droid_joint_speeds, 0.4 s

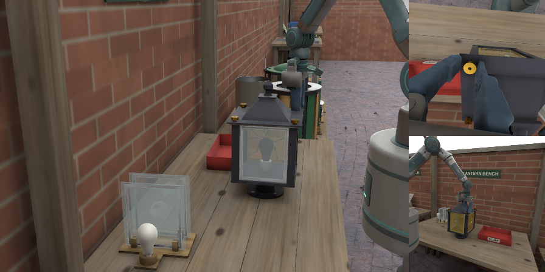R joints 40 32 106 0 41 -36, 436 -346 305, 1 -1 -100, 8 100 0, 32. Torso joints 301. Base. Camera 166 1273 684, 35 -89 -29, -93 -36 -1

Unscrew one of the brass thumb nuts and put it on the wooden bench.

[-0.01, 0.06, -0.11, 0.00, 0.07, 2.17, 0.64, 0.000, 0.000, 0.000, 0.000]
